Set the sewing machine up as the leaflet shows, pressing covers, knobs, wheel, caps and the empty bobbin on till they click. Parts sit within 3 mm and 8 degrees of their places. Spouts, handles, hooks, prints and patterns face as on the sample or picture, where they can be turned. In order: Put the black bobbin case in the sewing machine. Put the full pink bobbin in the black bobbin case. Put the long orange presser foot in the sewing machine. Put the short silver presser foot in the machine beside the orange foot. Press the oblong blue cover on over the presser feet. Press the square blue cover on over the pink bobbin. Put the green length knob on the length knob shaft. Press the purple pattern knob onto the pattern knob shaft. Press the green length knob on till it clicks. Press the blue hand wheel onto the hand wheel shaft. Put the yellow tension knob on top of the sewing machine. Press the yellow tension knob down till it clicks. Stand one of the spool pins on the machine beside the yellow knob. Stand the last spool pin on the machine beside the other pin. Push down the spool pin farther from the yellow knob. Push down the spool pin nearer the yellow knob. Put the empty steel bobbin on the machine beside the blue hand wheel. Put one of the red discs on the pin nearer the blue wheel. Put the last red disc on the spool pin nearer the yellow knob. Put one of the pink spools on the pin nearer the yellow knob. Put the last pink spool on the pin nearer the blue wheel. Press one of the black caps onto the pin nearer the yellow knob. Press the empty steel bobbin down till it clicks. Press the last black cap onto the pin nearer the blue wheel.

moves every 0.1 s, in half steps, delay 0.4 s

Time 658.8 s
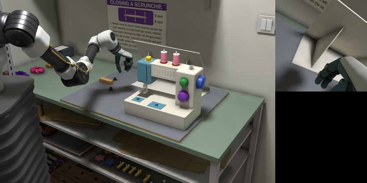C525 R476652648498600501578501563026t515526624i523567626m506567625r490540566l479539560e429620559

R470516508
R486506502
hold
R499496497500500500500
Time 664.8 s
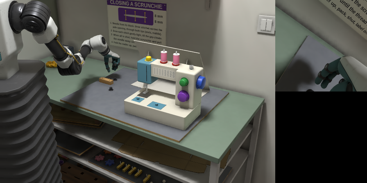C525 R457668699500600500565500576026t515526624i523567626m506567625r490540566l479539560e416625604

R513524500
R520540500
R520542500
R513540500499500497500
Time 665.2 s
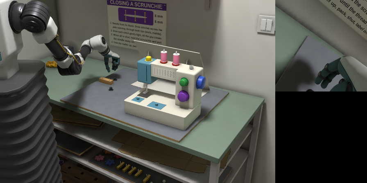C525 R457668699500600500565500576026t515526624i523567626m506567625r490540566l479539560e416625604

R507532499
R500526500
R499520497
R496512498
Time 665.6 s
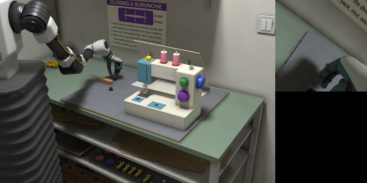C525 R461676700500600500565500576026t515526624i523567626m506567625r490540566l479539560e417624605

hold
hold
Rt500506500i500494500m500495500
R499496497
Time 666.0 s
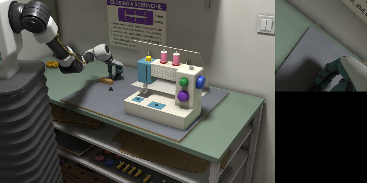C525 R462681700501600500565500576026t515526624i523567626m506567625r490540566l479539560e417624606

Ri500494500m500495500
Rt500505500i500494500m500495500
Rt500504500i500494500m500495500
Rt500505500i500494500m500494500
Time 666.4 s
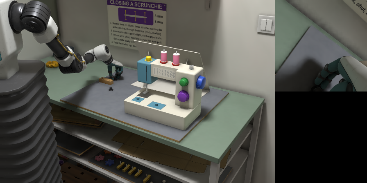C525 R462682700501600500565500576021t515529625i524564626m506565626r490540566l479539560e417624606

Rt500499500i500499500m500494500
Rt500504499i500496499m500499499
Rt501509497i499495498m500498498r500500498l500500498
Rt500509497i499496498m500500498r500500497
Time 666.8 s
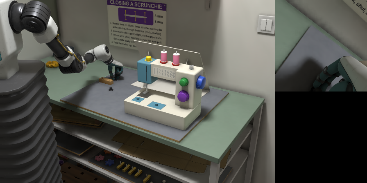C525 R462682700501600500565500576010t515533625i524558626m506559626r490540566l479539560e417624606

Rm500498499l501500497
Rt501506499r500500497
R498494499r500500497l501500498
R498484499
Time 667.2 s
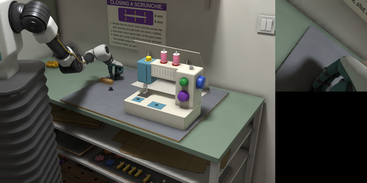C525 R462682700501600500565500576009t515533625i524557626m507558625r490540565l479539559e417624606

R496472498t502507498r500501498l500501498
R496466498
R493464497r500501498
R488458497t501507498i499495499m499497499l500501499
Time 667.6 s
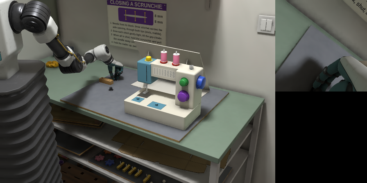C525 R462682700501600500565500576009t515534625i524557626m507558625r490540562l479539556e417624606

R481452498r499501499
R478454499r499501499l500500499
R479460497
R486474496t501508498
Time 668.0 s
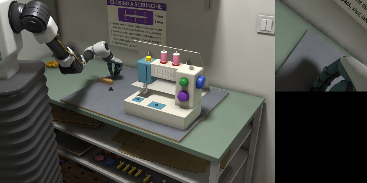C525 R461676700501600500565500576009t515534625i524557626m507558625r490541560l479540554e417624606

hold
Rr500501499
Rl500500499
Rm500497498
